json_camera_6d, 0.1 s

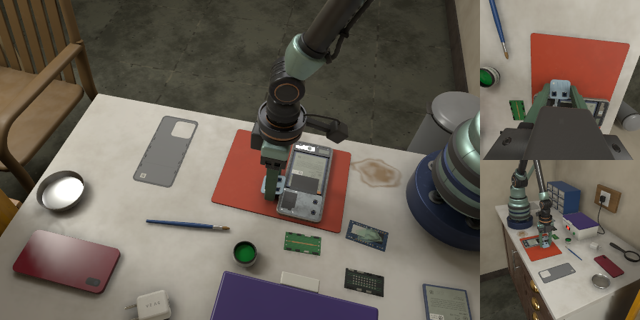R 58 39 682, -1 60 80, 26 -77 58, 40. Camera 582, 0 -60 -80
{"arm": {"position": [0.058, 0.039, 0.682], "rotation": [-0.964, -0.217, 0.152, 0.265, -0.767, 0.584], "gripper": 0.040}}

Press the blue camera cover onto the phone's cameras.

{"arm": {"position": [0.050, 0.037, 0.683], "rotation": [-0.964, -0.217, 0.153, 0.265, -0.767, 0.584], "gripper": 0.037}}
